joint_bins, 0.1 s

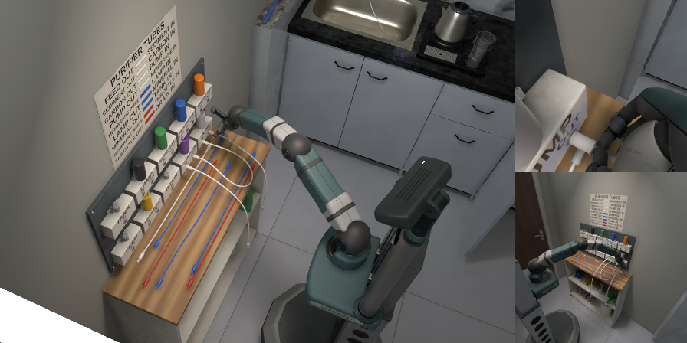R joints 31 62 56 35 70, 722 -358 893, 44 39 -81, 6 -91 -41, 0, tips 19 42 105, 19 56 106, 6 45 63. Torso joints 625. Base. Camera 115 889 2517, 18 -57 -80, -92 -38 6

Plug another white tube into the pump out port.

129 125 134 125 128 0 128 125 130 127 130 129 128 128 129 128 128 128 128
